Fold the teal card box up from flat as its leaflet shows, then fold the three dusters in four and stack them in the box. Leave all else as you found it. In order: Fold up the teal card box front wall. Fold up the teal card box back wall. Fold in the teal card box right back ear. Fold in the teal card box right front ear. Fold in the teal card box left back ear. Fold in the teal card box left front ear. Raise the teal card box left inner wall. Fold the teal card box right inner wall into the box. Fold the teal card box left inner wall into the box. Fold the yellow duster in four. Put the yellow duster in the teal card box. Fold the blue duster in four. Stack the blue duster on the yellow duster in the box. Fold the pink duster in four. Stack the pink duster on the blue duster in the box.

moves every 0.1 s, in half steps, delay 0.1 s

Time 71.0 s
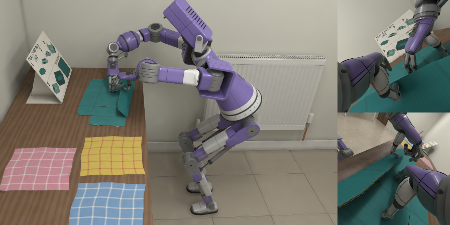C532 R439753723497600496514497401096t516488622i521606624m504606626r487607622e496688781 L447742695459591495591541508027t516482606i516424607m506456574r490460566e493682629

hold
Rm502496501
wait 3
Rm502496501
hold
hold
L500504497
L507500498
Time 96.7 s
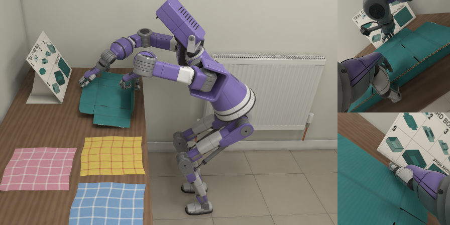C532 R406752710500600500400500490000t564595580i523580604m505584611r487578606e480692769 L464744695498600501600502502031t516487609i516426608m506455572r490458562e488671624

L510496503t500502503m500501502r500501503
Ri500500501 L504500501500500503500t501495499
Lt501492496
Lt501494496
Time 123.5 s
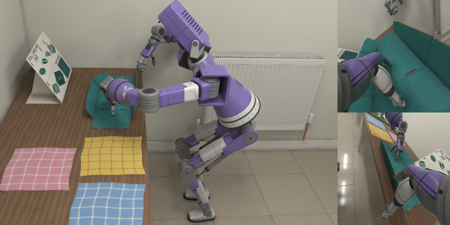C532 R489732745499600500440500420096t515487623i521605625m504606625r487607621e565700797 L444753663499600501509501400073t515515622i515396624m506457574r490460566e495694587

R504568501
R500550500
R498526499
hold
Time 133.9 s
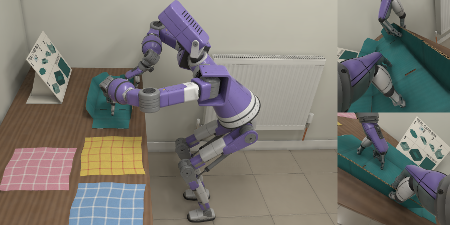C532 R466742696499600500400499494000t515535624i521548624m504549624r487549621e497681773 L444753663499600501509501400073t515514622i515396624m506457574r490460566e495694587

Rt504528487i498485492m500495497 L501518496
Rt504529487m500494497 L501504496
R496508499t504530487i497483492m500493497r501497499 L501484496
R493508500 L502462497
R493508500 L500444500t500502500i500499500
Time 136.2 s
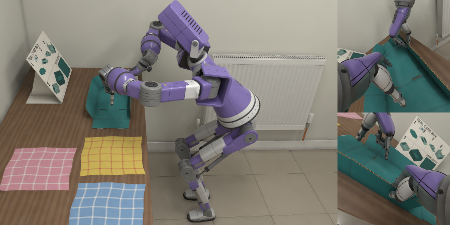C532 R464742696499600500400499494000t515536624i521548625m505548624r487549622e497681772 L442735659500600500516500401072t516513623i516395624m506457574r490460566e497684584

L457460448500466500500
L458472449500466500500e514476485
L457486450500466500500
L455494454500466500500
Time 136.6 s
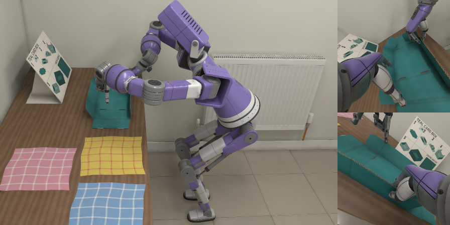C532 R464742696499600500400499494000t515536624i521548625m505548624r487549622e497681772 L434728649500600500536500407072t516513623i516395624m506457574r490460566e499680582

L455502456500466500500
L457502458500466500500
L457502460500464500500
L458502463500466500500
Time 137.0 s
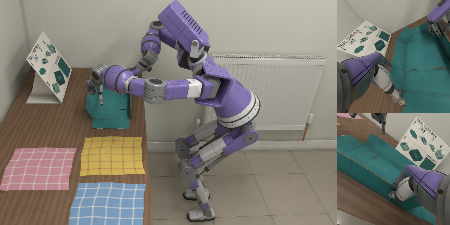C532 R464742696499600500400499494000t515536624i521548625m505548624r487549622e497681772 L424727639500600500561500421072t516513623i516395624m506457574r490460566e500679581

L466502472499474502500e501488506
L474504481499480502500
L487502490
hold
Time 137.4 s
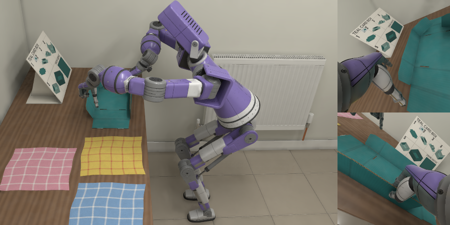C532 R464742696499600500400499494000t515536624i521548625m505548624r487549622e497681772 L418727634500600500575500433072t516513623i516395624m506457574r490460566e500677582

L498500499
L499502502500500500500
Ri498482490m500492495r501497499 L499502502
Lm500500504r500500501
Li502499500m499497520r500502513
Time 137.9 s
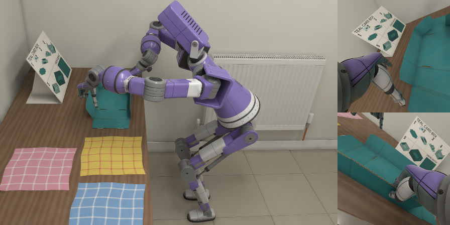C532 R464742696499600500400499494000t515536624i521547624m503548624r487549622e497681772 L417727633500600500575500434072t516513623i516395624m506457575r490460566e500677582

Li504499500m498477542r498490539
Li505499500m498445544r497453553
Lm499448527r496436539
Lm500466507r500453515
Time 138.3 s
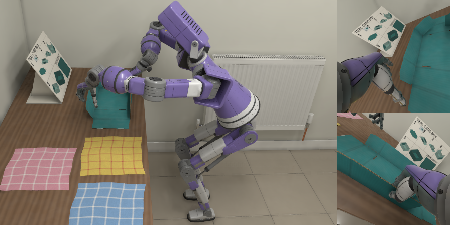C532 R464742696499600500400499494000t515536624i521547624m503548624r487549622e497681772 L418727633500600500575500433095t516513623i521395624m504410625r487419623e500677582

Lm500484500r501476500
Lm500491500r501490498
Lm500495500
L498510499
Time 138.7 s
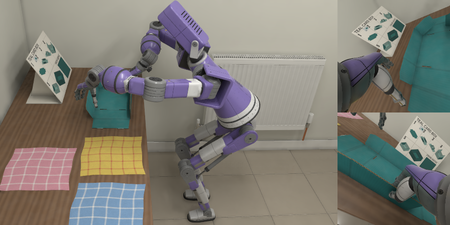C532 R464742696499600500400499494000t515536624i521547624m503548624r487549622e497681772 L418727633500600500575500433096t516513623i521395625m504394625r488395622e500677582

L498520499
L500534500
L499540502
L497546500
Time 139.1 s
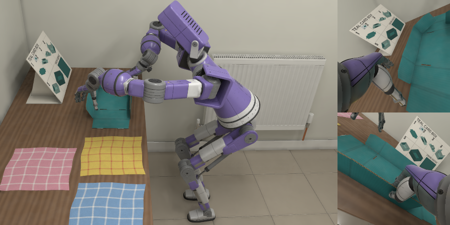C532 R464742696499600500400499494000t515536624i521547624m503548624r487549622e497681772 L418732633500600500575500433096t516513623i521395625m504394625r488393622e499679581

L500546500
L504540501
L510534500e506504492
L522520501
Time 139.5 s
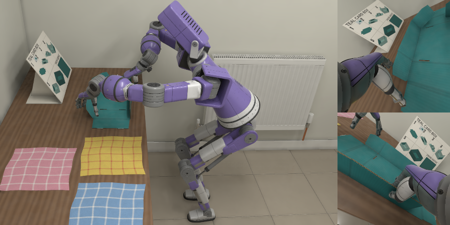C532 R464742696499600500400499494000t515536624i521547624m503548624r487549622e497681772 L418742634500600500575500434096t516513623i521395625m504394625r488393622e499684580

Rt504529487m502491495 L536508502
L545502504
L546502502
L544502501
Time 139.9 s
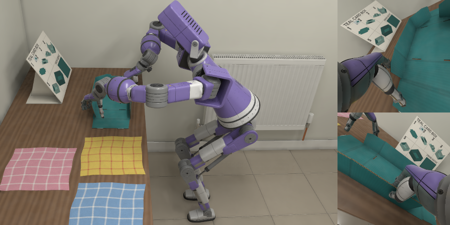C532 R464742696499600500400499494000t515536624i521547624m502548624r487549622e497681772 L426742634499600500575500434096t516513623i521395624m504394625r488393622e502682576

L543502502
L542502507
L542500511e518482486
L538500519i501498499
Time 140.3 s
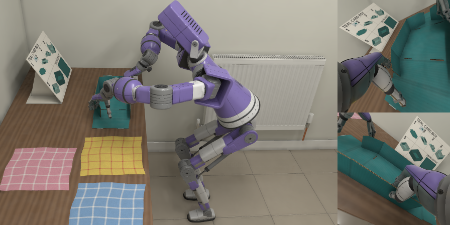C532 R464742696499600500400499494000t515536624i521547624m502548624r487549622e497681772 L435743635499600500575500434096t516513623i521395624m504394625r488393622e507680571

L536500525
Ri498482490m503491494 L532502531
L529500534
L521500538
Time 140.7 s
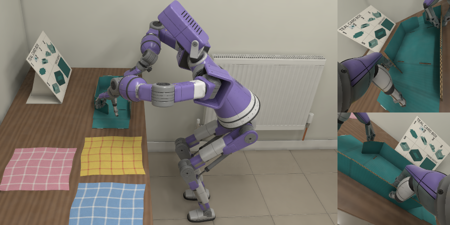C532 R464742696499600500400499494000t515536624i521547624m502548624r487548622e497681772 L442743640500600500575500434096t516513623i521397625m504394625r488393622e509677570

L515500544i501495498
L508500543
L502502544i501494498e478488529
L495502544i501494498
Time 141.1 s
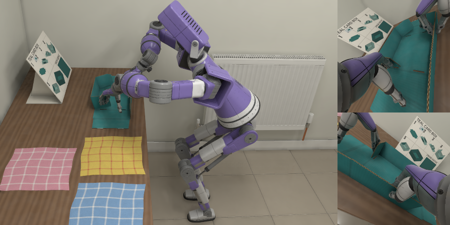C532 R464742696499600500400499494000t515536624i521547624m502548624r487548622e497681772 L445743650500600500575500434096t516513623i521395625m504394625r488393622e505675575

L489500544
L486502535
L488500523
L493500512
